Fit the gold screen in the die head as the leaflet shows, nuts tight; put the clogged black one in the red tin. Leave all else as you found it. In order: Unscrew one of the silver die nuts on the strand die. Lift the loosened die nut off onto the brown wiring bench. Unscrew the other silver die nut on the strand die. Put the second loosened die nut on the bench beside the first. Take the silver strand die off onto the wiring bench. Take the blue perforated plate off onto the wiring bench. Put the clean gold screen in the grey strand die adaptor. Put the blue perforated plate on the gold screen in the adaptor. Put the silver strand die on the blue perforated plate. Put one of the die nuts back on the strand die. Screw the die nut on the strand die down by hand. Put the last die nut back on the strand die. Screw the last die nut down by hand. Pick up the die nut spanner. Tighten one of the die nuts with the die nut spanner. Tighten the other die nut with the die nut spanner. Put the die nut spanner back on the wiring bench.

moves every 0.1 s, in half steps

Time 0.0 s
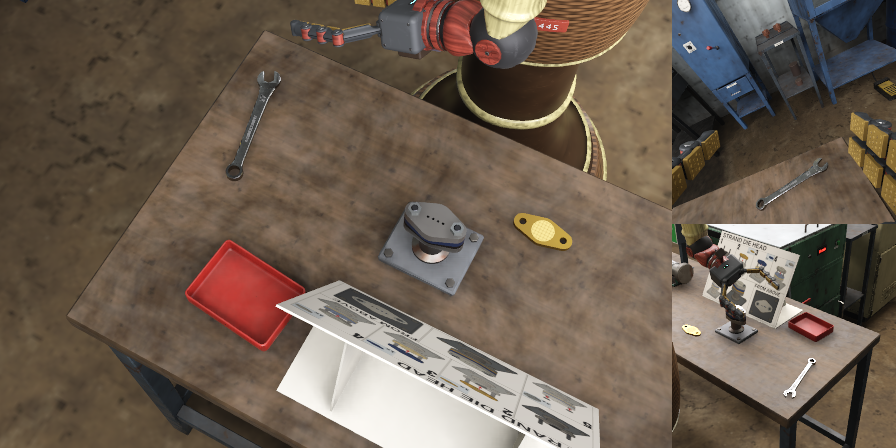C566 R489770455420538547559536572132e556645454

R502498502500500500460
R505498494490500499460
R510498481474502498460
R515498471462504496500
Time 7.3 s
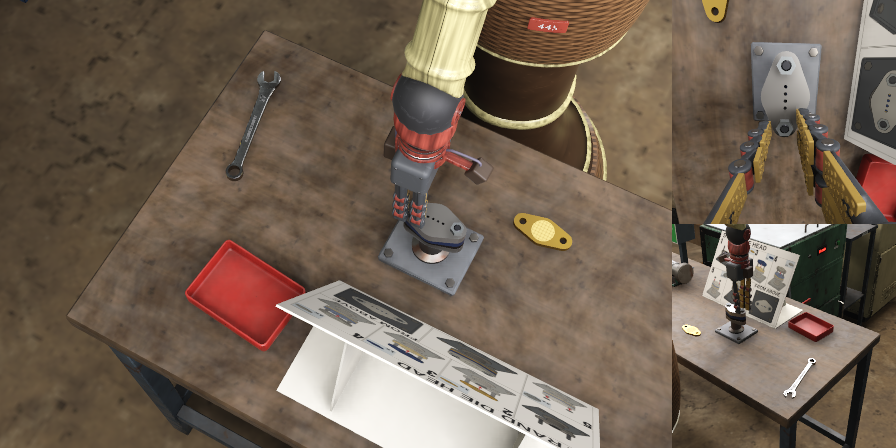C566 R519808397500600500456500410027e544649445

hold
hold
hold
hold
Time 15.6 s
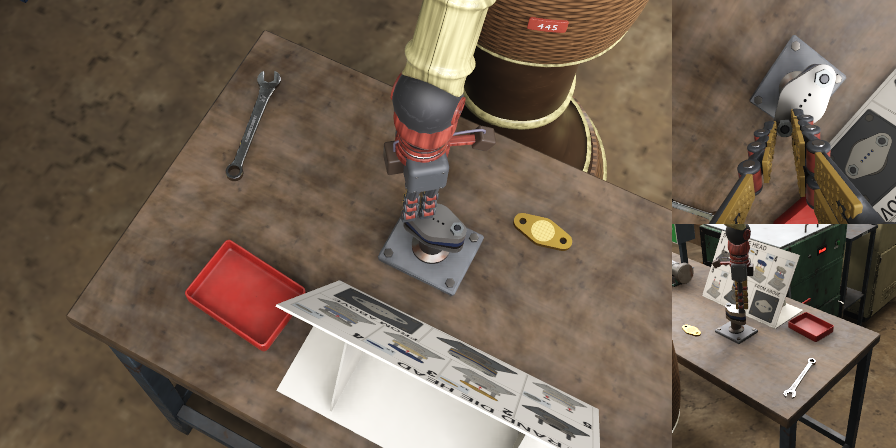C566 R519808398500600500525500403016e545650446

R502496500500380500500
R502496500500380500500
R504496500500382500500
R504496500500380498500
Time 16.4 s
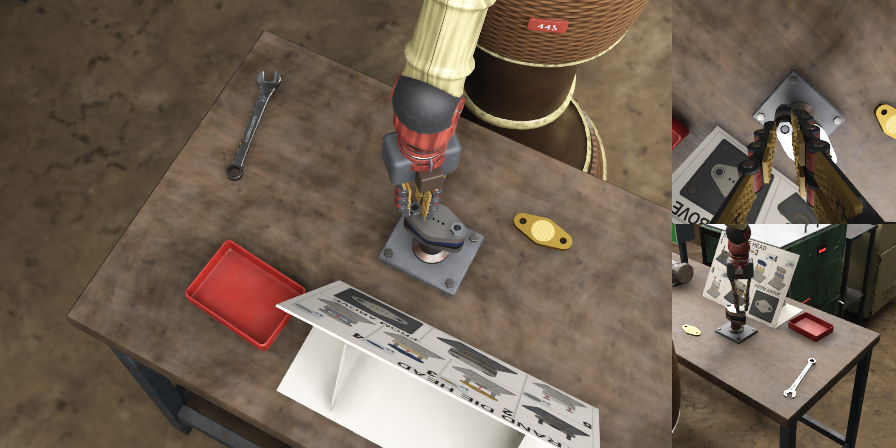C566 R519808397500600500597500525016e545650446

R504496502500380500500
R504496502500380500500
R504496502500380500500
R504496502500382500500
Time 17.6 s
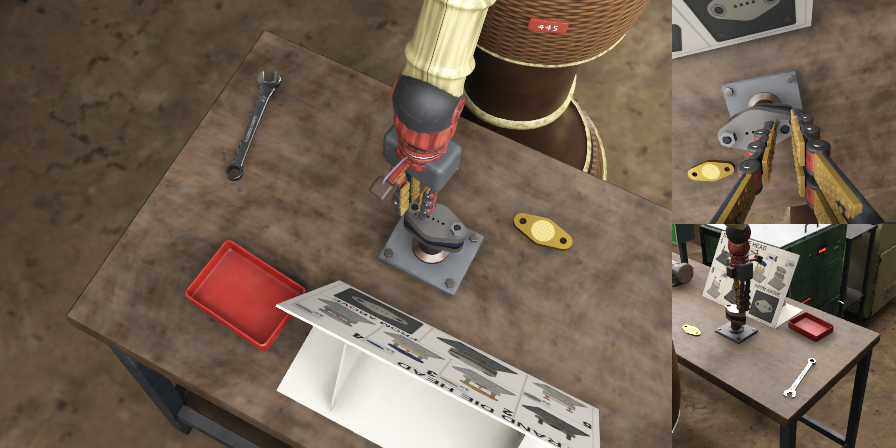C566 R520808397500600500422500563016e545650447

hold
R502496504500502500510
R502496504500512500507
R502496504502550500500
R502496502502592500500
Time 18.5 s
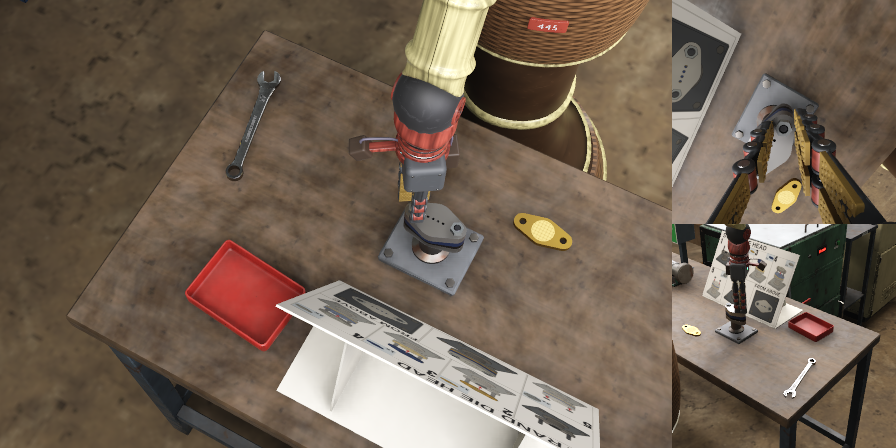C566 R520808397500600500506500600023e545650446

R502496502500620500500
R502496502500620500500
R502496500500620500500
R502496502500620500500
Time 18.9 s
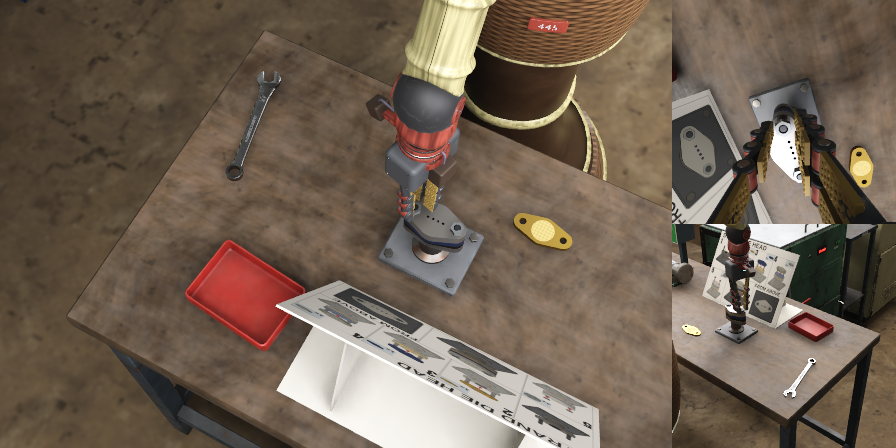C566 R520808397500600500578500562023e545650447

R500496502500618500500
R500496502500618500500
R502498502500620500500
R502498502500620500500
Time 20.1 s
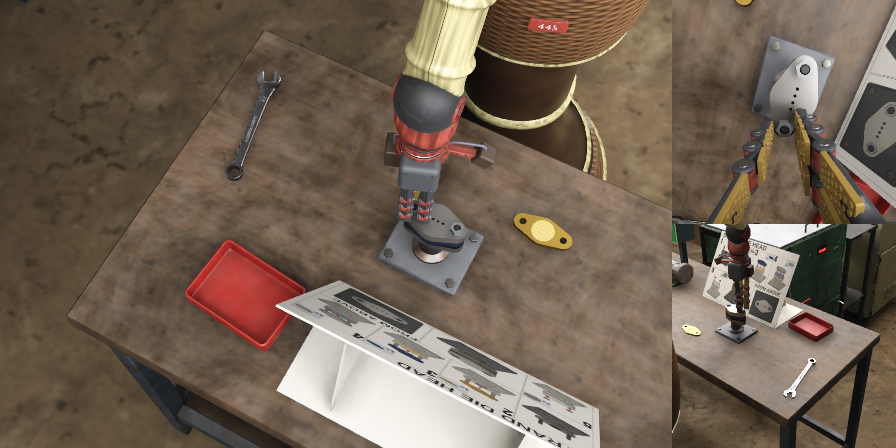C566 R520808397500600500473500404023e545650447

R502498502500620500500
R502498502500620500500
R500496502500620500500
R500496502500620500500
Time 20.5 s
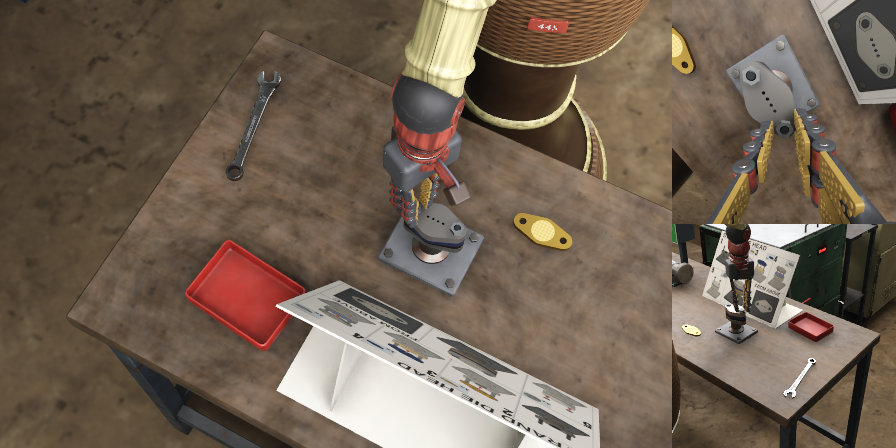C566 R520808397500600500410500455023e545650446

R502496502500620500500
R502496502500612502500
R502496502500572502500
R502496502500530500500
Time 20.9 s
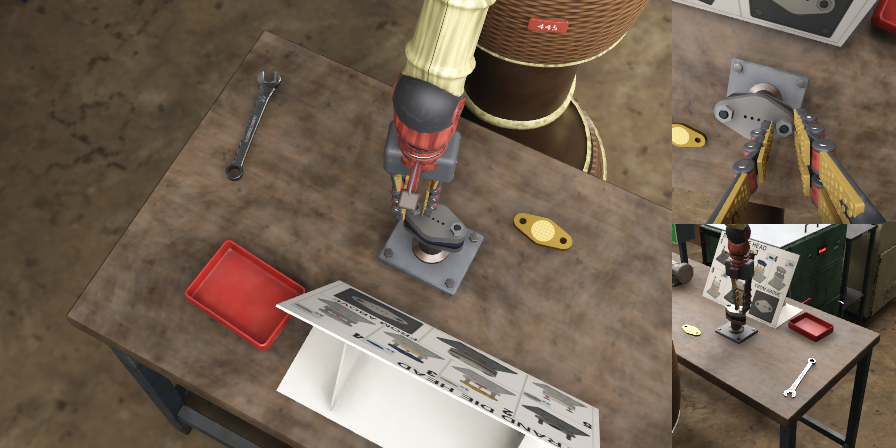C566 R519808397500600500403500523023e545650447

hold
hold
R500498502500496500486
R502498502500494500500
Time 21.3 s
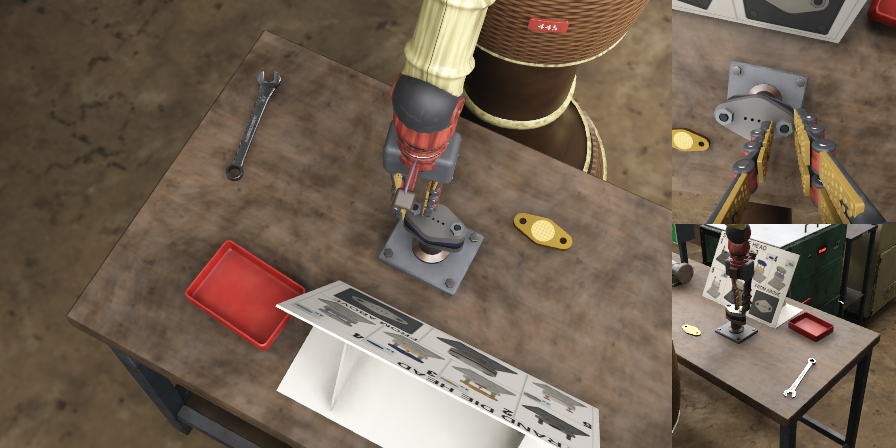C566 R520808397500600500404500528023e545650447

hold
R502496502500488500500
R502496502500450500500
R502496502500410500500
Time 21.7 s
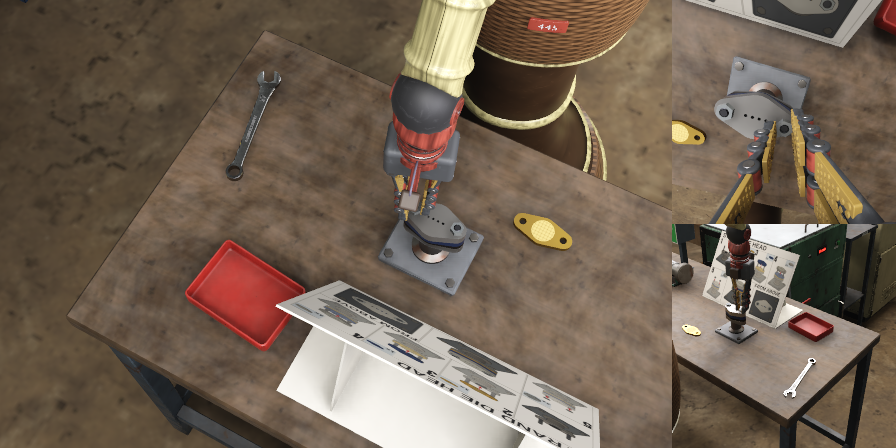C566 R520808397501600500401500513016e545650447

R502496500500386500493
R502496500498382500500
R502496500498380500500
R502496500498380500500
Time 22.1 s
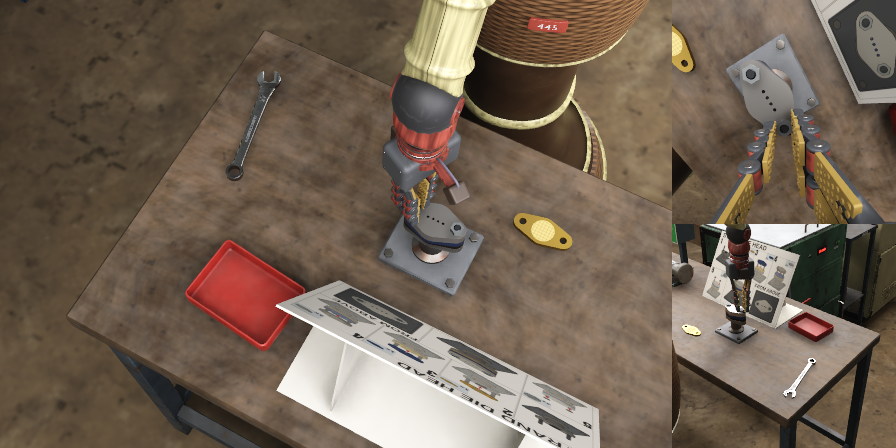C566 R519808397500600500422500437016e545650447

R502496500500380500500
R502496500500382500500
R504496500500382500500
R504496500498380500500
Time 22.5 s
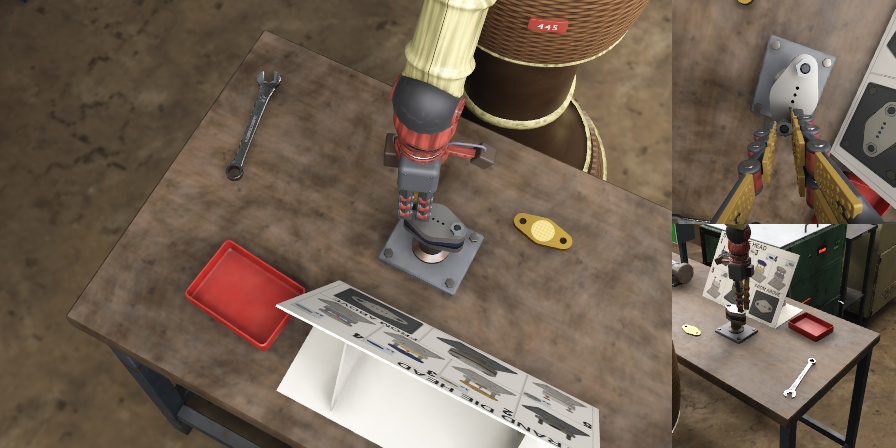C566 R519808397500600500494500400016e545650446

R504496502498380500500
R504496502500380500500
R504496502500382500500
R504496502500382498500
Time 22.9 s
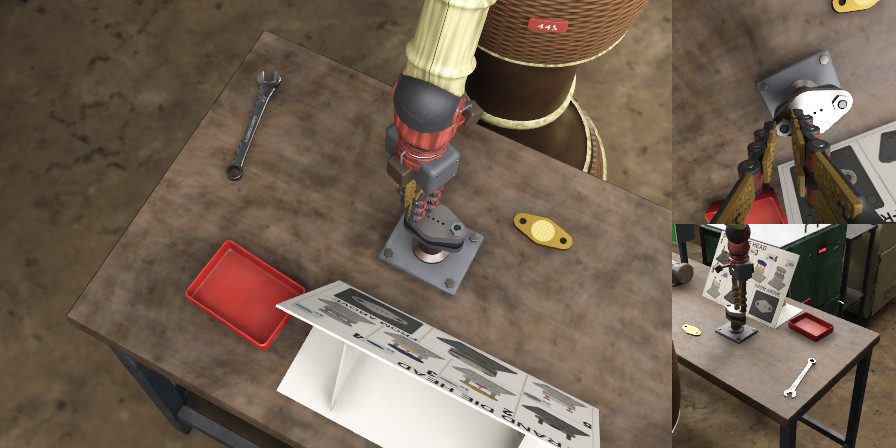C566 R519808397499600500563500422016e545650447

R504496502500382498500
R504496502500380500500
R504496502500380500500
R504496502500380500500
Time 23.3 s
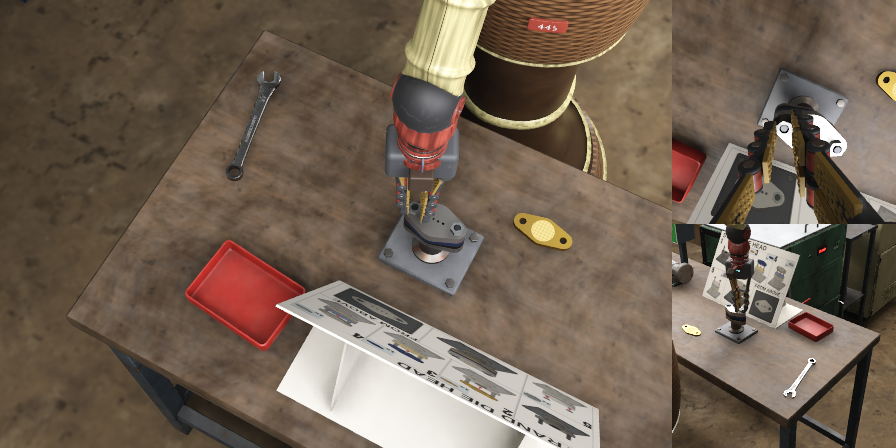C566 R519808397500600500600500504016e545650447

R504496502500382500500
R504496502500382500500
R502496502500380500500
R502496504500380500500
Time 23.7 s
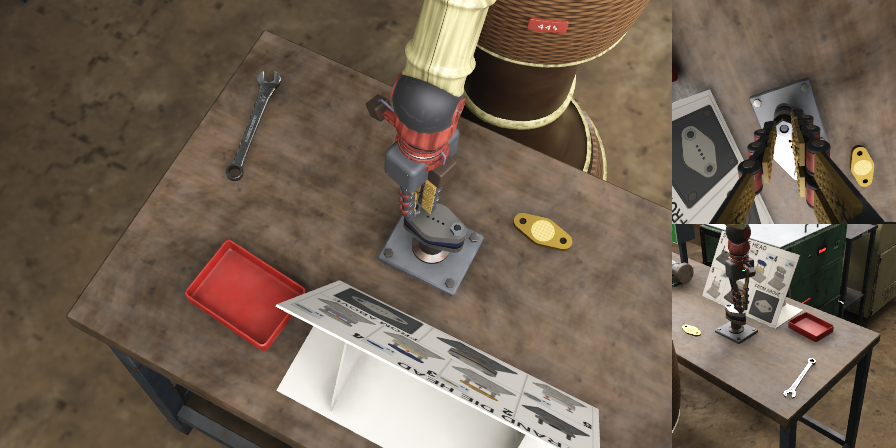C566 R519808397500600500572500570016e545650447

R502496504500380500500
R502496502500382500500
R502496502500382500500
R502496502500380500500
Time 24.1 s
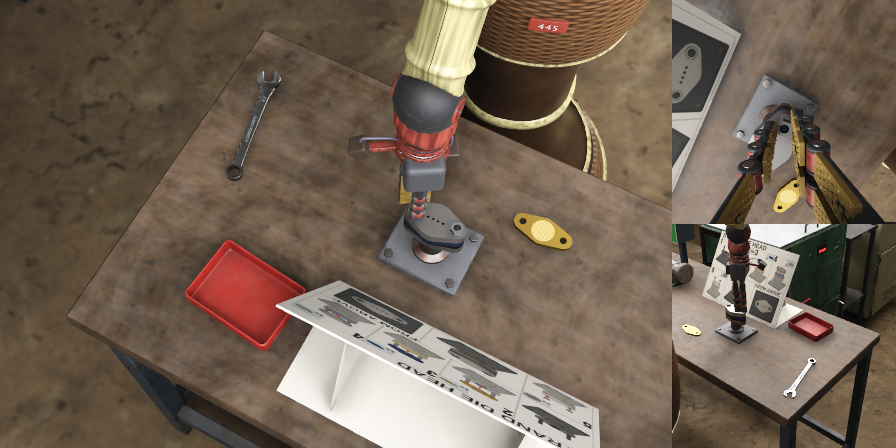C566 R520808397500600500486500599016e545650447

R502496502500380500500
R502496502500388500500
R502496502500428500500
R502496502500470500500
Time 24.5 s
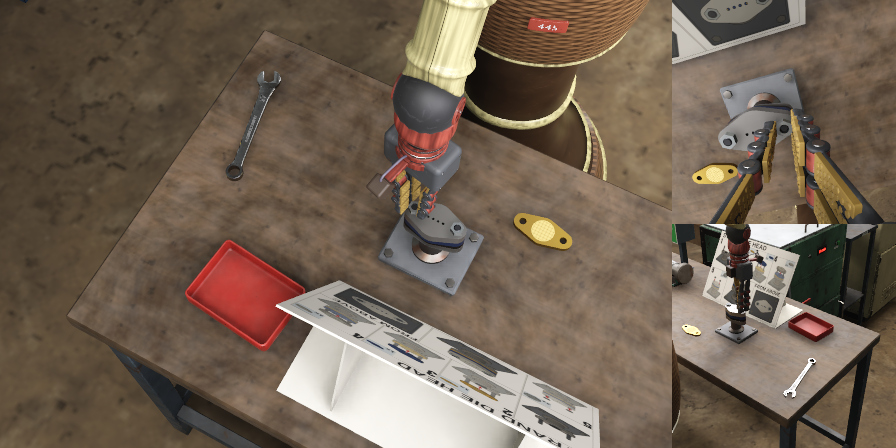C566 R520808397500600500424500565016e545650447

hold
hold
R502496502500502500510
R502496502500512500508
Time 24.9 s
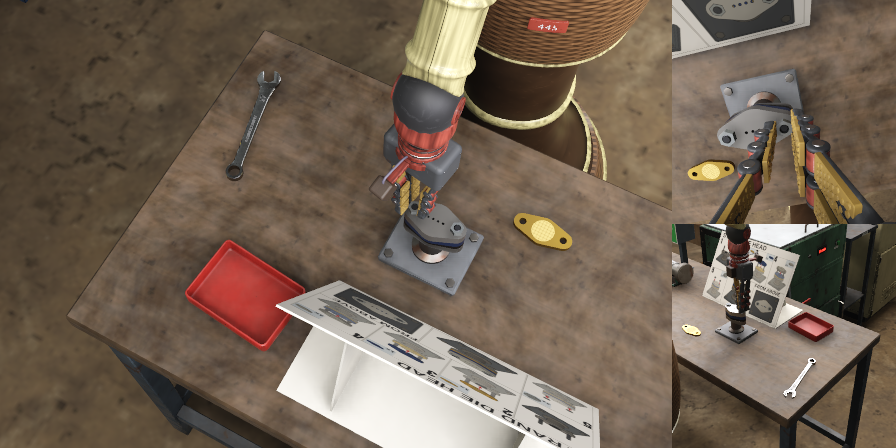C566 R520808397500600500423500564016e545650447

R502496502500550500500
R502496502500590500500
R500496502500614500500
R500496502500620500500
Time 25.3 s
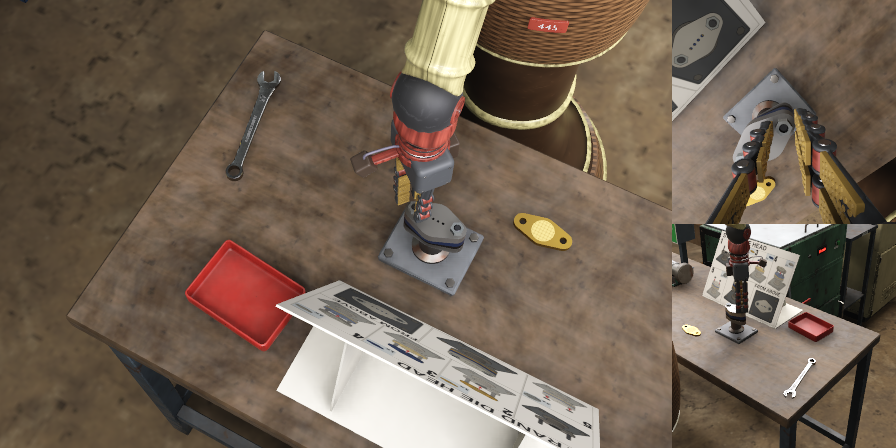C566 R520808397501600500475500597024e545650447

R500496500500620502500
R502498500500620502500
R502498502500620500500
R502496502500620500500
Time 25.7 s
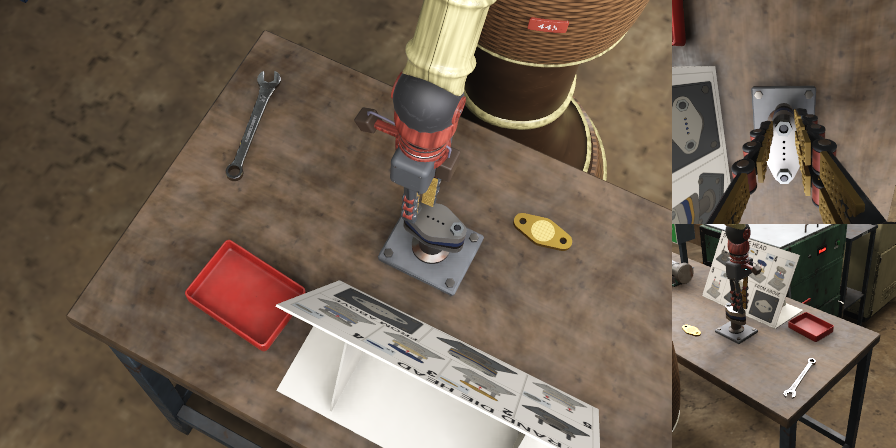C566 R520808397500600500556500583024e545650447

R502496502500620500500
R502496502500618500500
R502498502500618500500
R500496502500620500500
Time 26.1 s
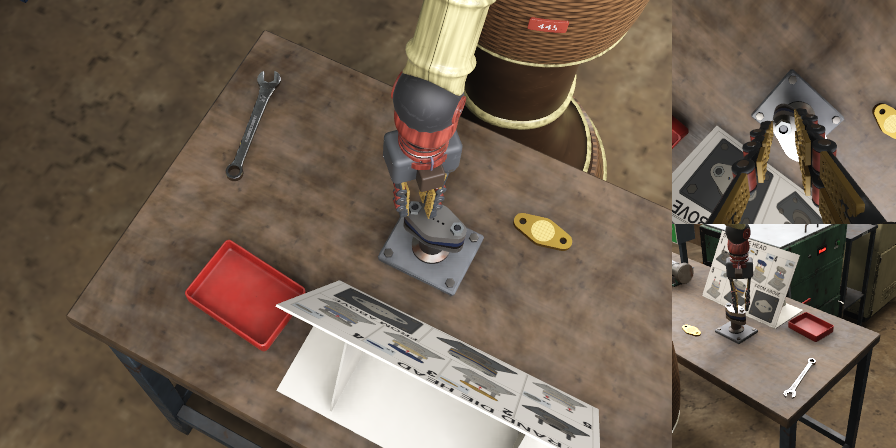C566 R520808397500600500599500515024e545650447

R502496502500620500500
R502496502500620500500
R502498502500620500500
R502498502500620500500
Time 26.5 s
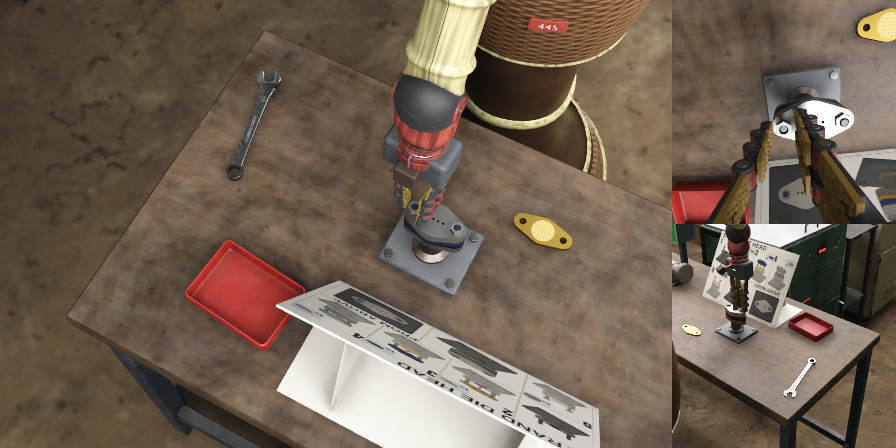C566 R520808397500600500577500436024e545650447

R502496502500620500500
R502496500500620500500
R500496500500618500500
R502496502500618500500
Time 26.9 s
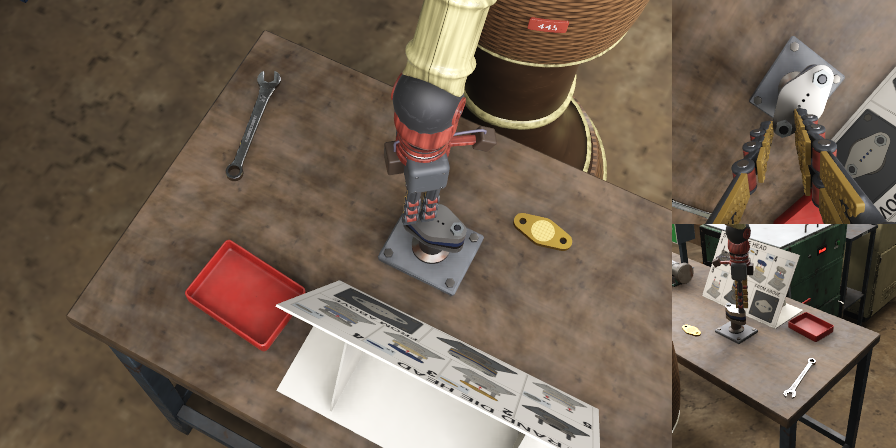C566 R520808397500600500514500401024e545650447

R502496502500620500500
R502496502500620500500
R500498502500620500500
R500498502500620502500
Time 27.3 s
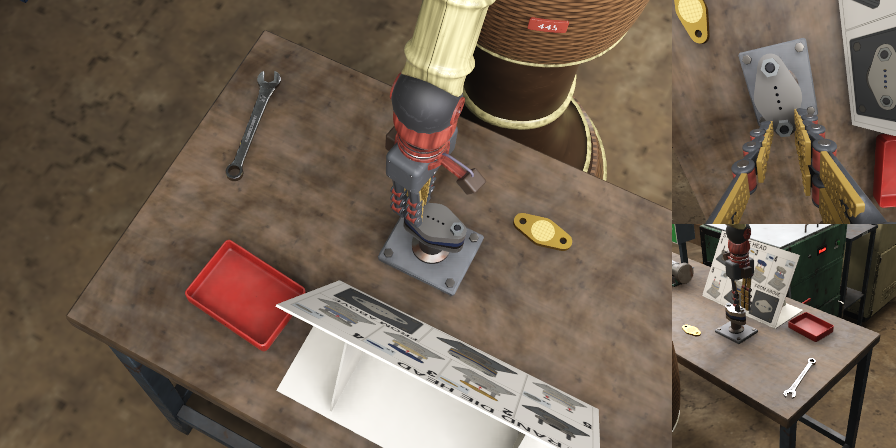C566 R520808397500600500428500430024e545650447

R502496502500620502500
R502496502500618500500
R502496502500618500500
R502498502500612500500
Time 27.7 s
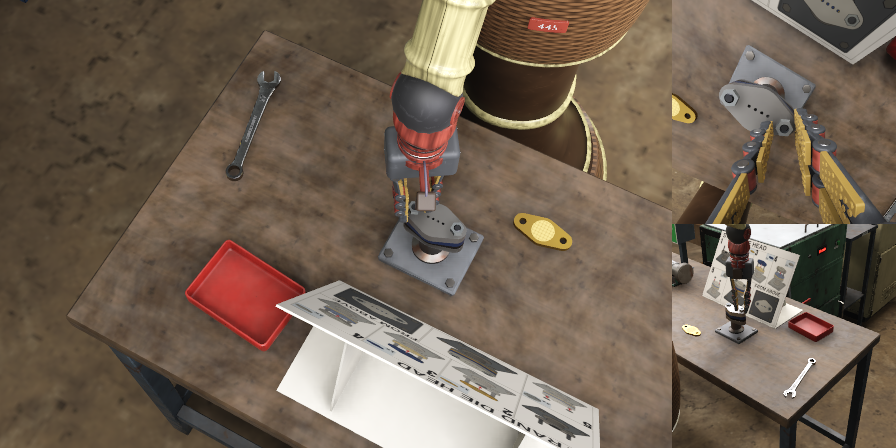C566 R520808397500600500400500496024e545650447

R502496500500574502500
hold
R502496502500504500500
hold
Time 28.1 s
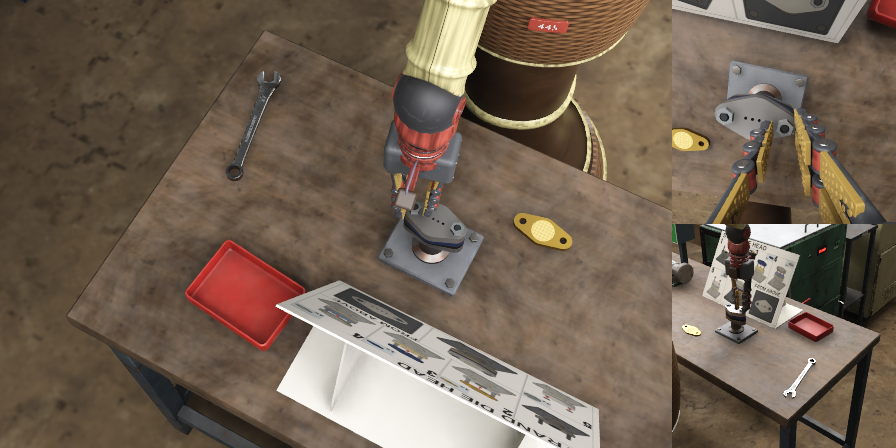C566 R520808397500600500404500528024e545650447

hold
hold
R502496500500498500486
R502496500500496500500
R502498502500496500500
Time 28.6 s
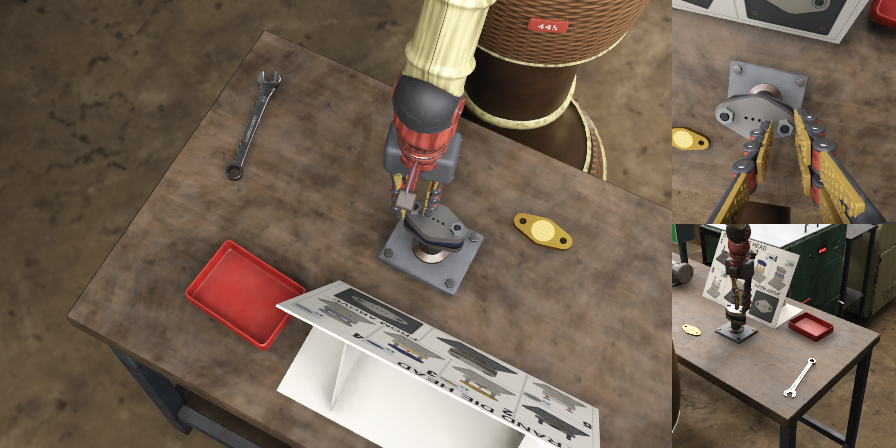C566 R520808397500600500404500527024e545650447

R500498502500488500500
R500496502500450500500
R502496502498410500500
R500496502498386500500
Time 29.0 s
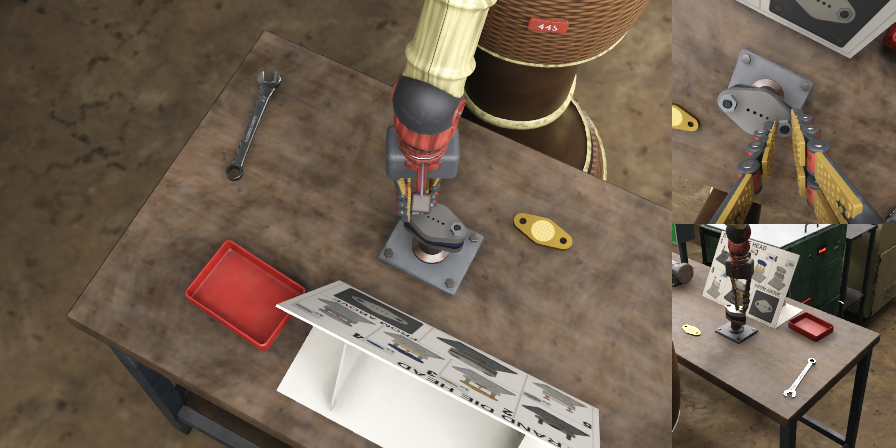C566 R520808397500600500400500495017e545650447

R500496502500382500500
R500496502500380500493
R500496502500380500500
R500496500498380500500
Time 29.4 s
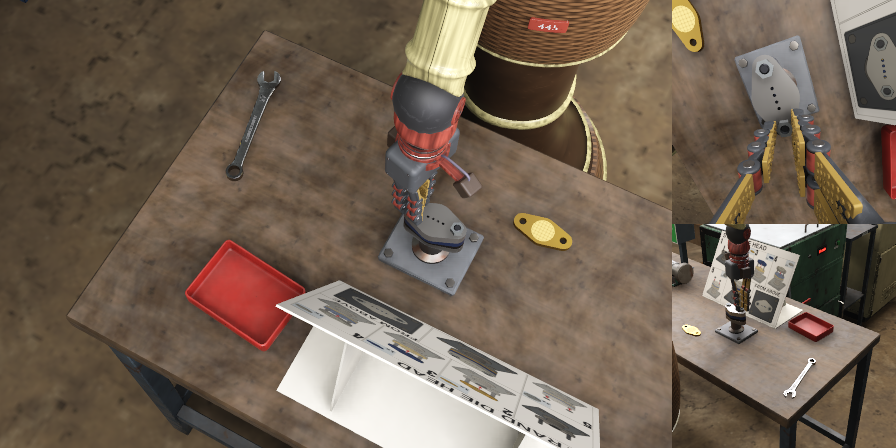C566 R520808397500600500437500422016e545650447

R502496500498382500500
R502496500500382500500
R502496500500380500500
R502496500500380500500
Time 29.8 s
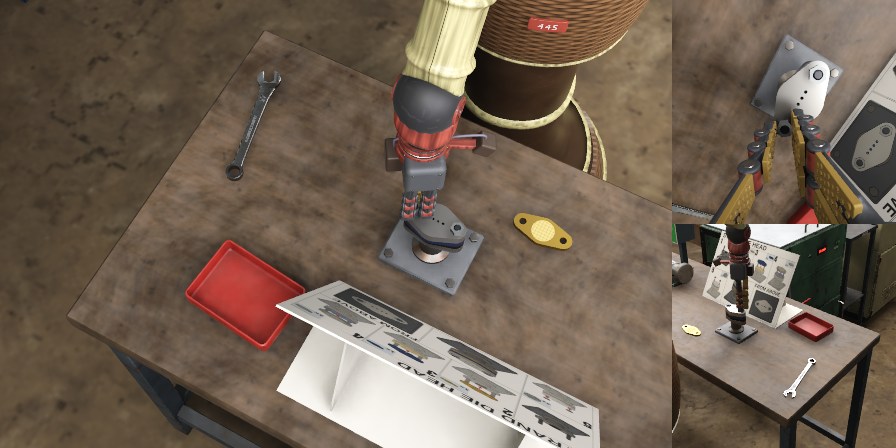C566 R519808398500600501515501401016e545650447

R502496500498380500500
R502496500498380500500
R502496500500382500500
R504496500500382500500
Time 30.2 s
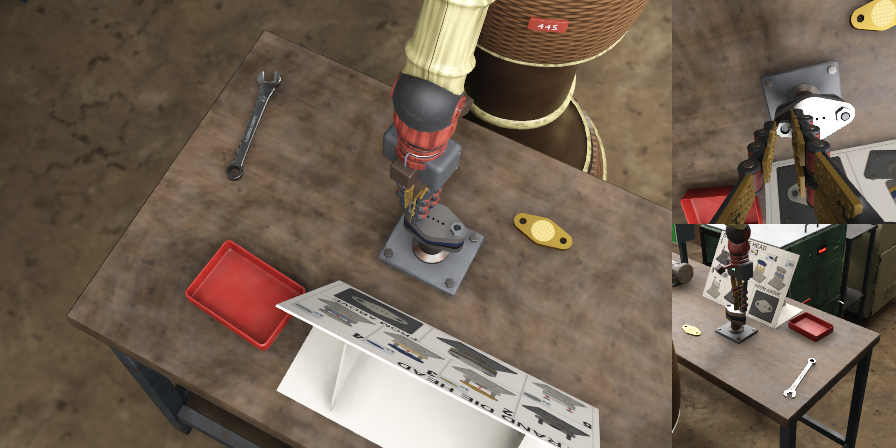C566 R519808398500600500577500437016e545650447

R504496500500380500500
R504496500500380498500
R504496502500380498500
R504496502500382500500
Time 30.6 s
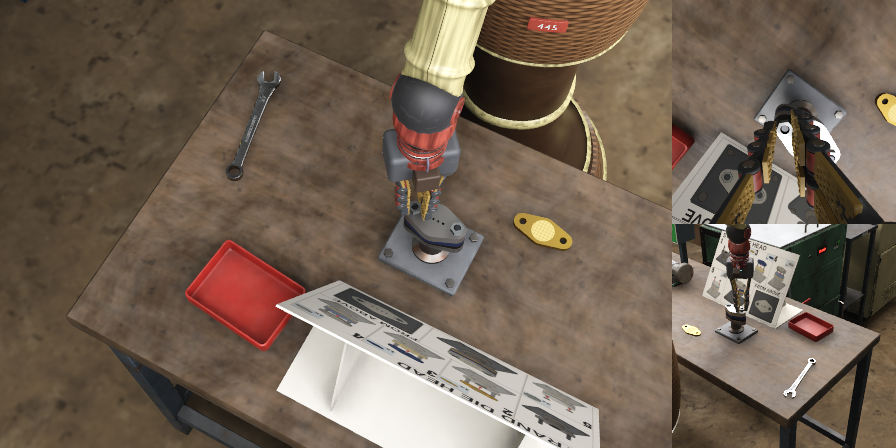C566 R519808397500600500599500515016e545650447

R504496502500382500500
R504496502500380500500
R504496502500380498500
R504496502500380500500
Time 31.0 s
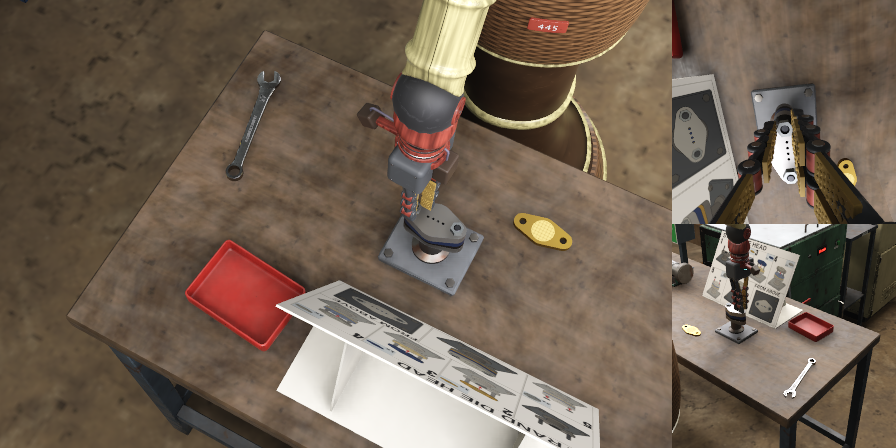C566 R519808397500600500547500589016e545650447

R504496504500382500500
R504496504500380500500
R504496504500380498500
R502496504500380500500
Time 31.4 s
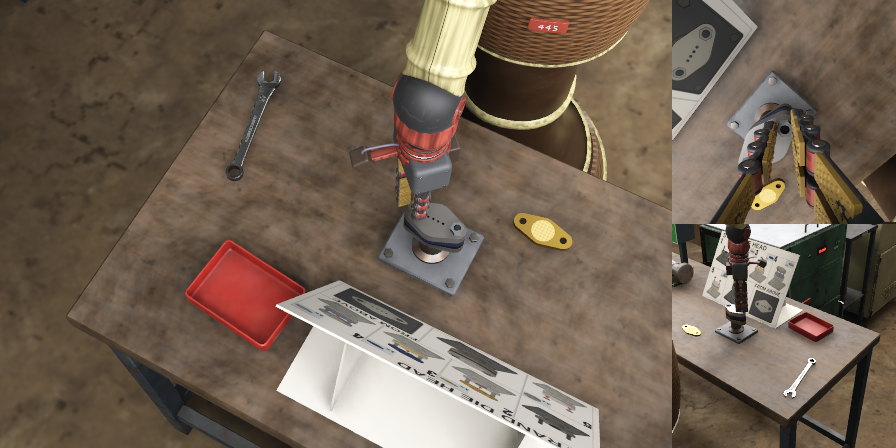C566 R520808397500600500465500594016e545650447

R502496504500390500500
R502496504500428500500
R502496504500470500500
hold
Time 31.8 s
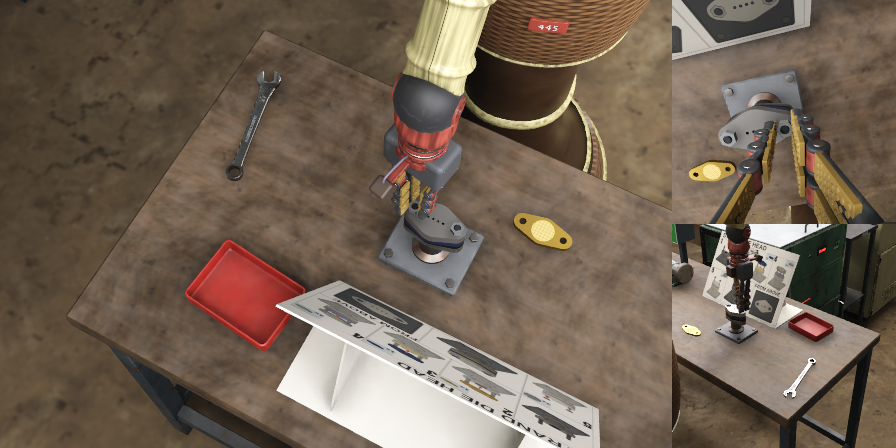C566 R520808397500600500423500564016e545650447

hold
R502496504500502500510
R502496504500512500507
R502496504500550500500
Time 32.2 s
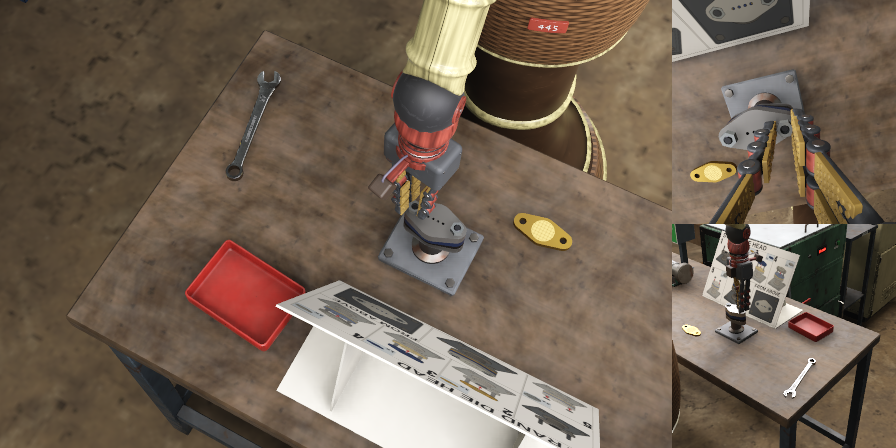C566 R520808397500600500426500567016e545649447

R502496504500592500500
R502496502500616500500
R500496500500620500500
R500498500502620500500
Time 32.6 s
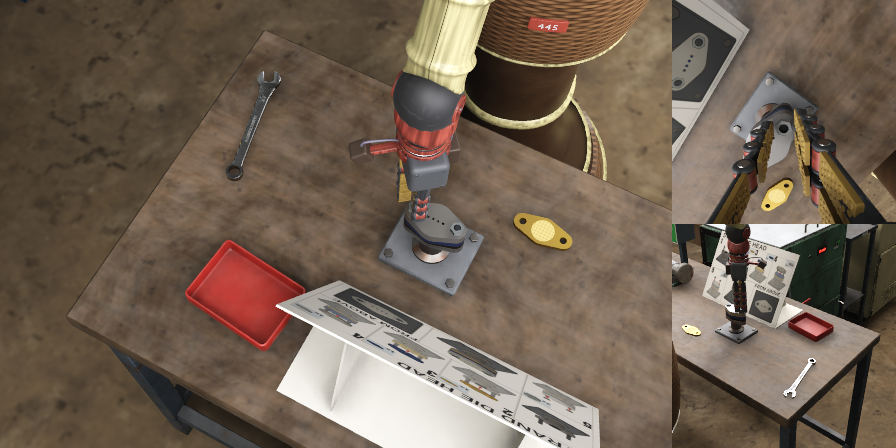C566 R520807397500600500496500600023e545649447

R502498502500620500500
R502496502500620500500
R502496502500620500500
R500496502500620500500
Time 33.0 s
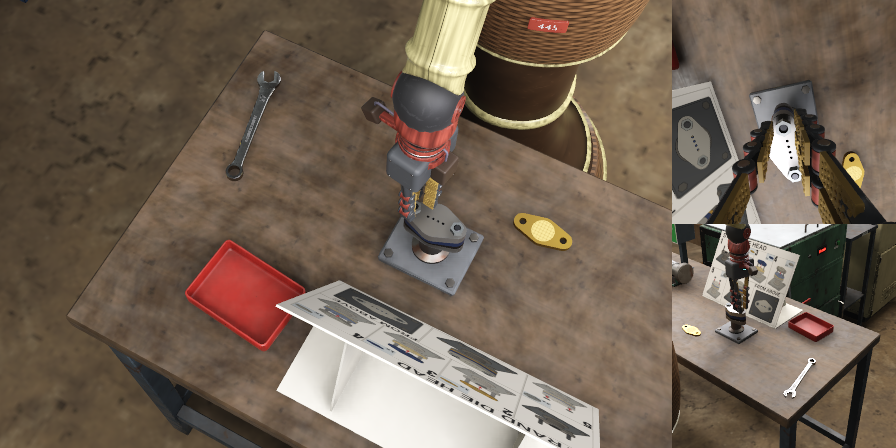C566 R520807397500600500572500570023e545649447

R502498502500620500500
R502496500500620500500
R502496502500618500500
R500496502500618500500
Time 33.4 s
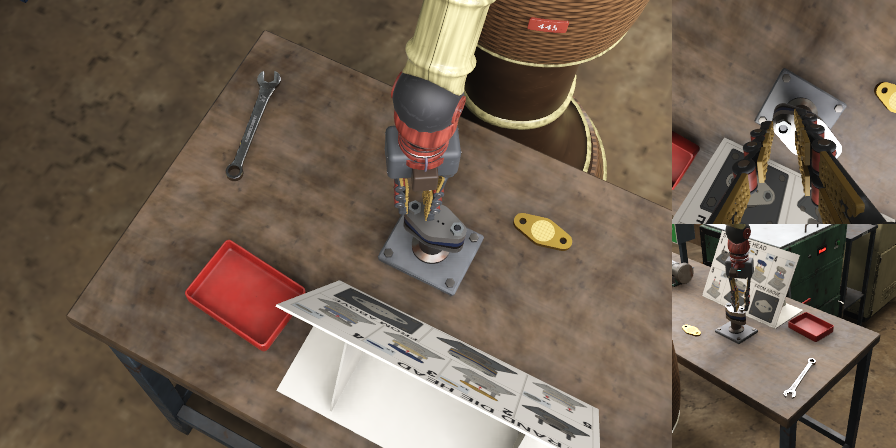C566 R520807397500600500600500504023e545650447

R500496502500620500500
R502498502500620500500
R502498502500620500500
R502498502500620500500
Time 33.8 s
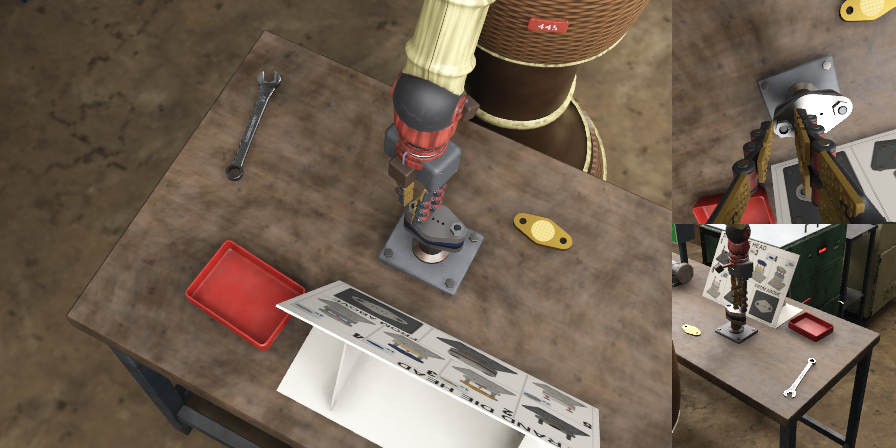C566 R520808397500600500570500428023e545650447

R502496502500620500500
R502496502500620500500
R502496502500620500500
R502496502500618500500
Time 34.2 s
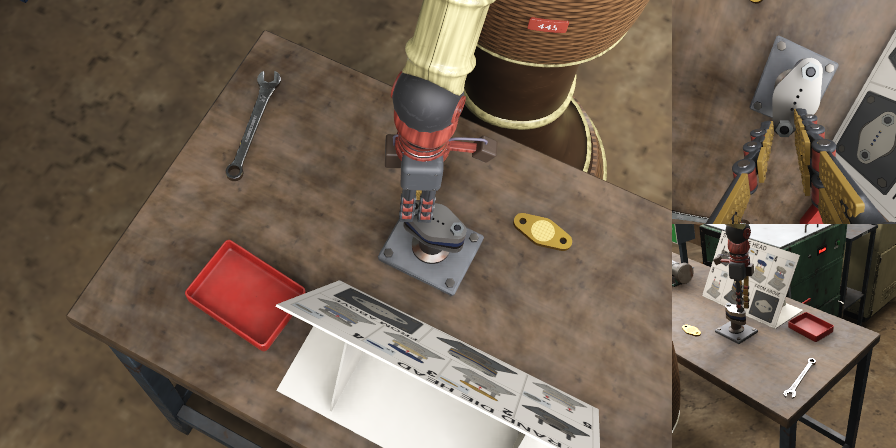C566 R520807397500600500483500401023e545650447

R502496502500618500500
R502496502500620500500
R500496502500620500500
R500496500500620500500
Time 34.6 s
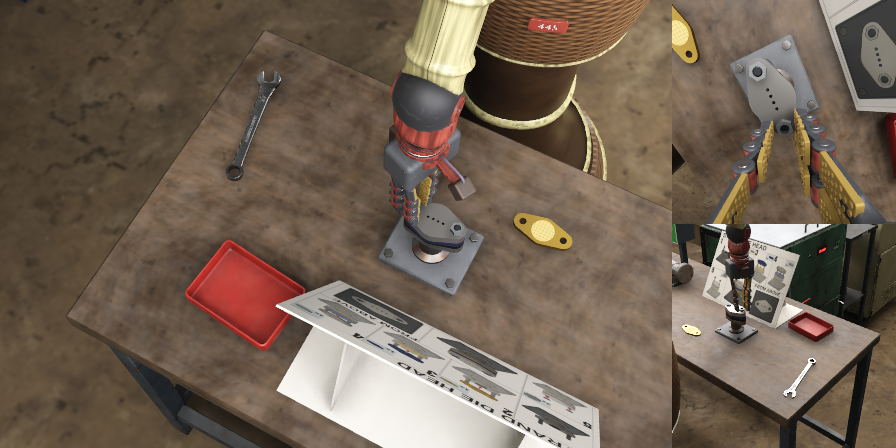C566 R519807397500600500416500447023e545650447

R502498500500620500500
R502498502500620500500
R502496502500612502500
R502496502500572502500
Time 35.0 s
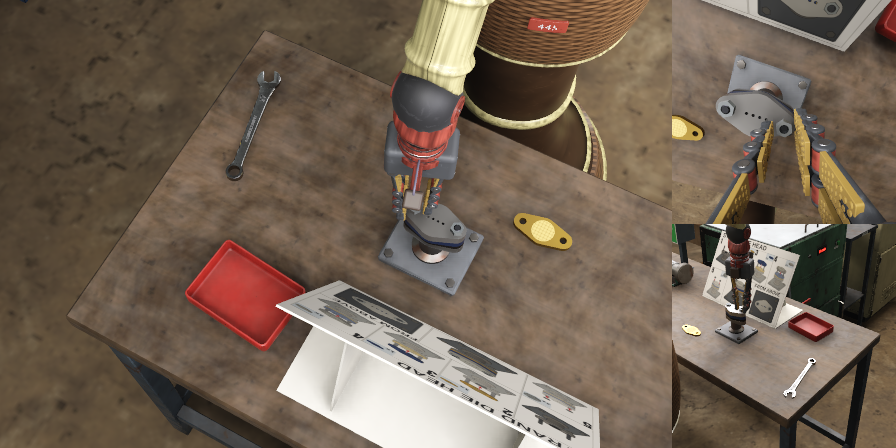C566 R519807397500600500403500523023e545650447

R502496502500530500500
hold
hold
hold
R502498502500496500486
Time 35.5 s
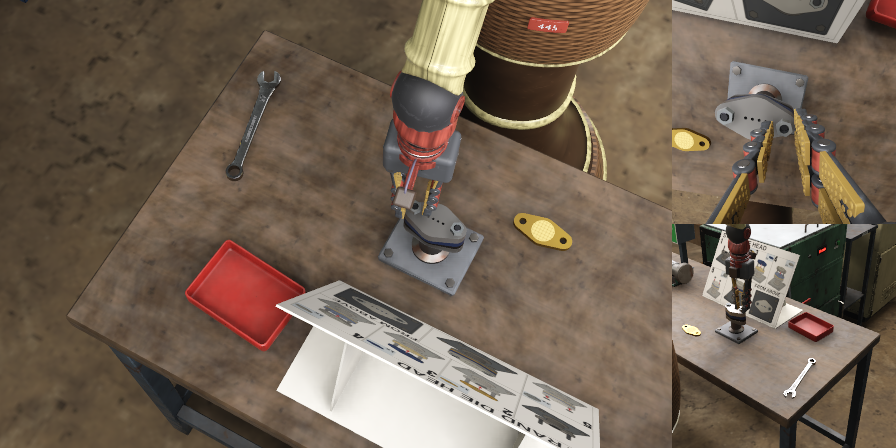C566 R520807397500600500404500529023e545650447

hold
R502496502500496500500
R502496500500488500500
R502496500500450500500
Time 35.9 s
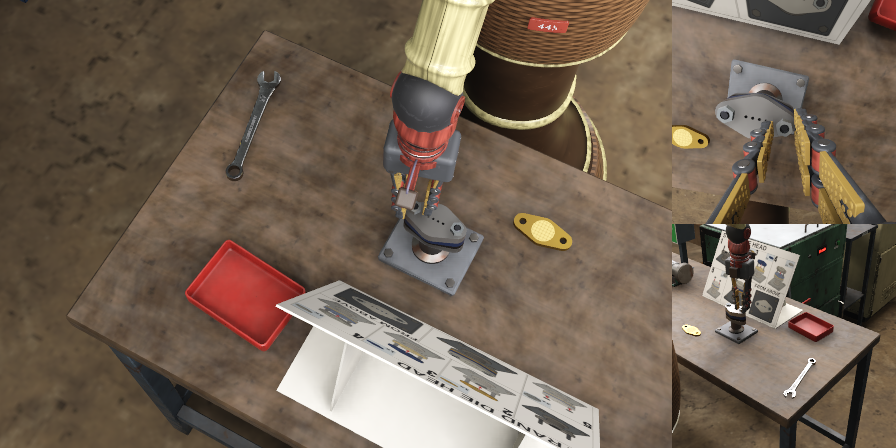C566 R520807397500600500403500524023e545650447

R502496502500408500500
R500496502500386500500
R500496502500382500500
R502496502498382500500
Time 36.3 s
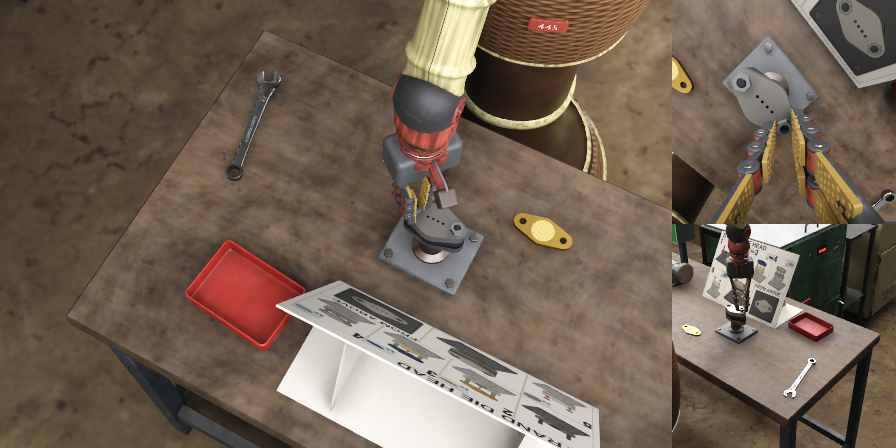C566 R520807397500600501411500455016e545650447

R502496502498380500500
R502496502500380500493
R502496500500380500500
R502496500500382500500
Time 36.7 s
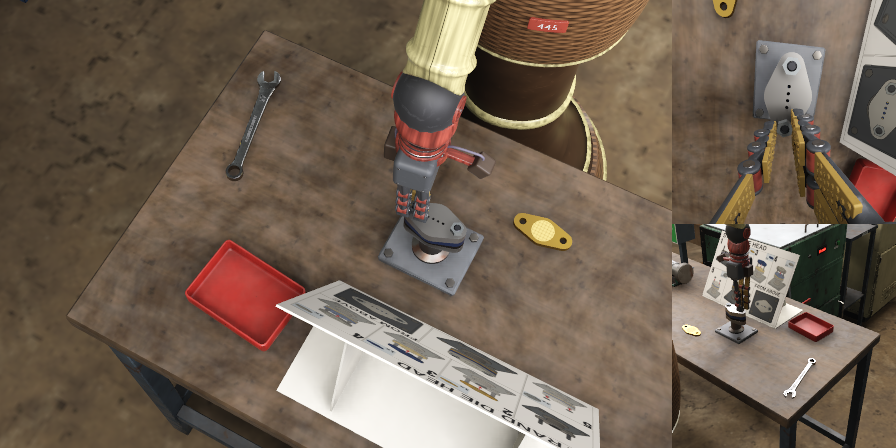C566 R520807397500600500464500407016e546650447

R502496500500382500500
R502496500500380500500
R502496500500380500500
R502496500500380498500
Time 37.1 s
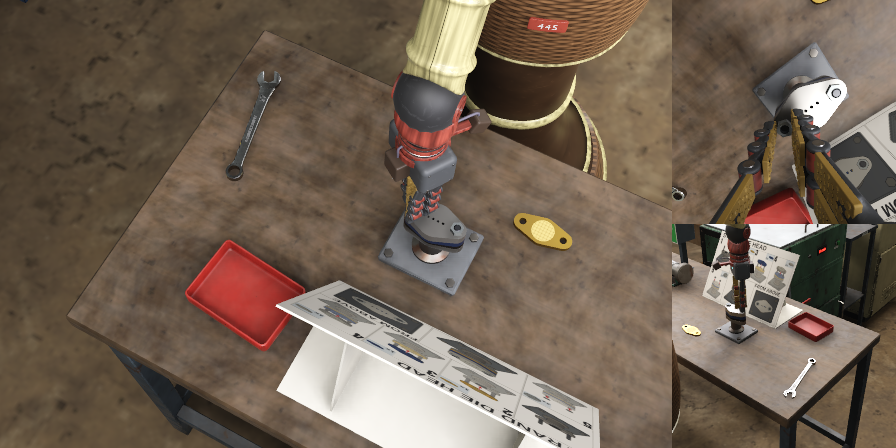C566 R519807397500600500554500416016e546650447

R502496500500382498500
R502496500500382500500
R504496500498380500500
R504496500498380500500
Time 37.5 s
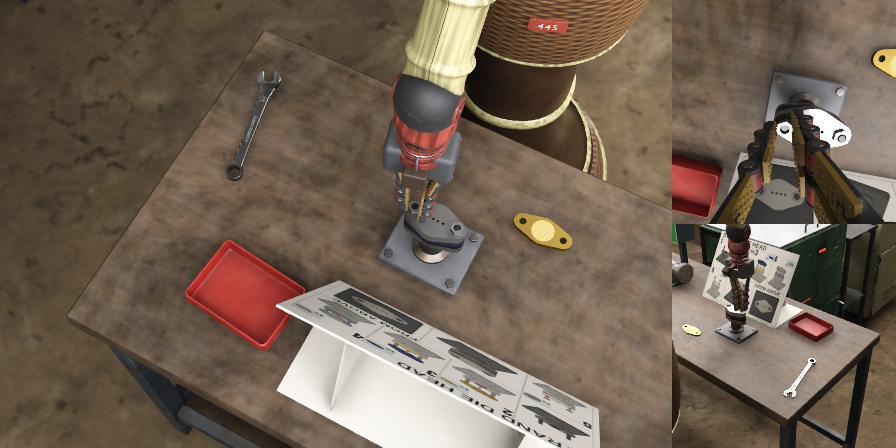C566 R519807397500600500596500473016e545650447

R504496500500380500500
R504496502500382500500
R504496502500380498500
R504496502500380498500
